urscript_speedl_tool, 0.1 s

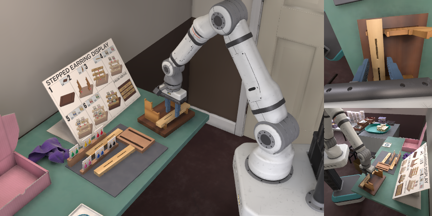R 39 1045 1356, 0 100 0, -75 0 67, 40. Base. Camera 1111, 0 60 80, 100 1 0

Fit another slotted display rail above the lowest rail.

speedl(in_tool([0.101, 0.003, -0.124, 0.00, 0.00, 0.00]), a=5)
rq_move(149)
set_base([0.000, 0.000, 0.00])
